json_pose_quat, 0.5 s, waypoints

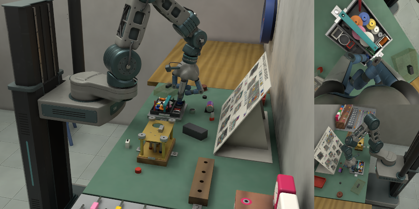R 400 154 52, -18 1 -98, -3 100 1, 6, tips 0 -13 157, -23 0 98, 0 12 157, -21 0 124. Base. Camera 650 -1205 617, -23 89 -40, 97 26 2
{"arm": {"position": [0.400, 0.154, 0.052], "rotation": [0.088, 0.016, -0.996, -0.005], "gripper": 0.006, "thumb": [0.000, -0.013, 0.157], "index": [-0.023, 0.000, 0.098], "middle": [0.000, 0.012, 0.157], "ring": [-0.021, 0.000, 0.124]}, "base": [0.000, 0.000, 0.000]}

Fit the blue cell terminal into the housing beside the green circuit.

{"arm": {"position": [0.401, 0.155, 0.051], "gripper": 0.013, "thumb": [0.000, -0.015, 0.158], "middle": [0.000, 0.018, 0.157]}}
